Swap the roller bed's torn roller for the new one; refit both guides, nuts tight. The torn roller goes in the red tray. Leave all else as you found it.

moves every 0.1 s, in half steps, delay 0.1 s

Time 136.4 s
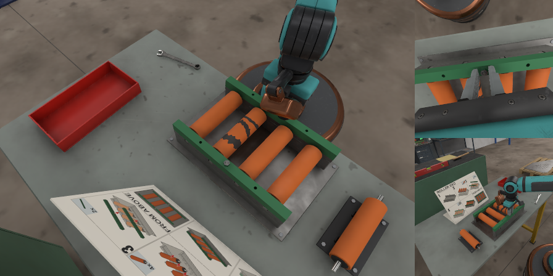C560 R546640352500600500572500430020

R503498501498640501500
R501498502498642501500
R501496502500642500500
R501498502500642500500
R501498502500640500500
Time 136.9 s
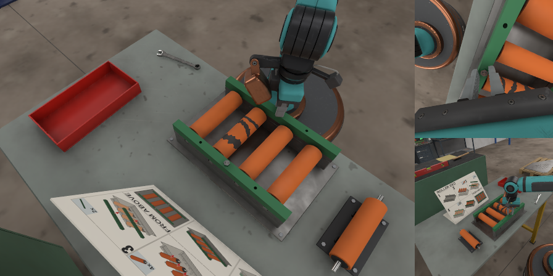C560 R546640352500600499476499403020

R501498502500638500500
R501498502500604500500
hold
R501498502
hold
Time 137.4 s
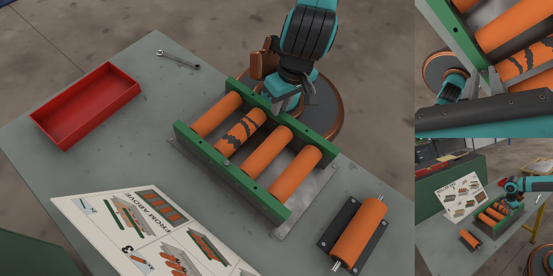C560 R546640352500600499411499455020

R501498502500500500500
R501498502
R501498502500498500480
R501498502500464500500
R501498502500418500500
R503498501500380500500
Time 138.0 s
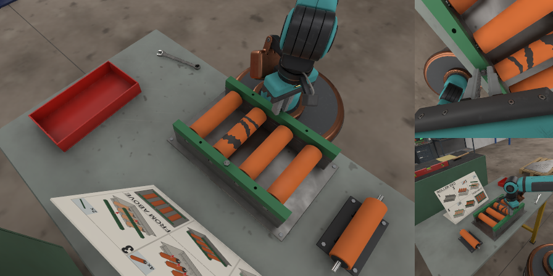C560 R546640352500600500412500453014

R503498501500362500500
R503498501500360500500
R503498501500358500500
R504498503501360502500
R504498503501358502500
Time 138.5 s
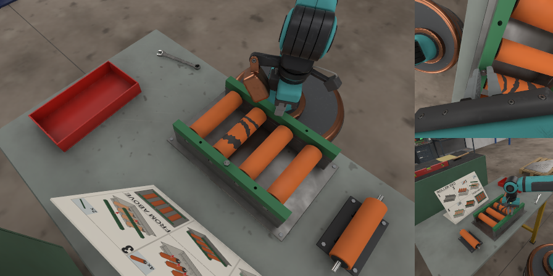C560 R546640352500600500487500401014

R502498504500360500500
R502498504502358499500
R502498504502360499500
R502498504502358499500
R502498504503360501500
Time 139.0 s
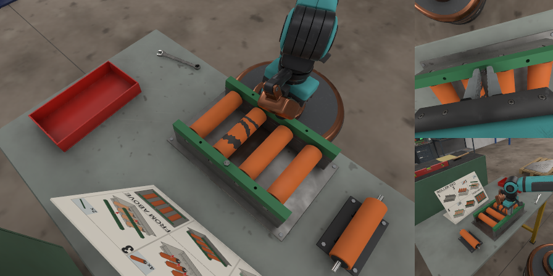C560 R546640352500600499579500439014

R502498504503360501500
R502498504501360502500
R502498504500358500500
R502498504500358500500
R502498504503358501500
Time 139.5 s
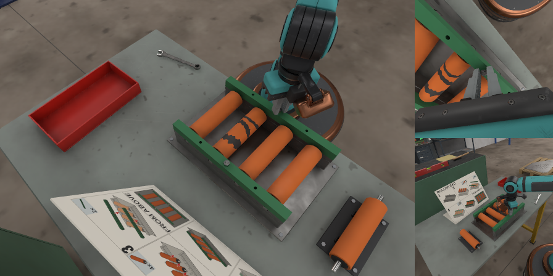C560 R546640352500600499593501537014

R502498504501360502500
R502498504501360502500
R502498504500360500500
R499498503501360502500
R499498503501358502500
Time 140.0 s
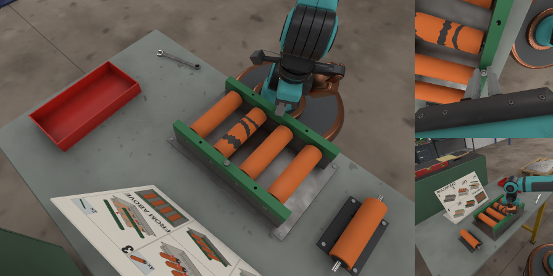C560 R546640352500600499515501599014

R501498502501358502500
R501498502501360502500
R501498502501388502500
R501498502501432502500
hold
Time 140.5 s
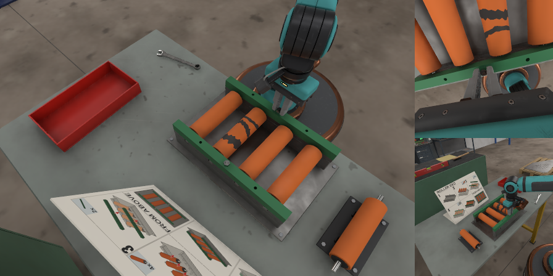C560 R546640352500600499424500565014

hold
hold
R501498502500508500510
R501498502500546500507
R501498502500592500500
